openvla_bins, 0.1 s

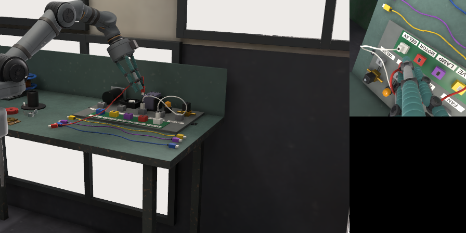R -144 -120 1770, 45 89 5, -63 36 -68, 21. Base. Camera 555, 3 -96 -29

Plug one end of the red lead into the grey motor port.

128 138 134 133 136 130 1 128 128 128
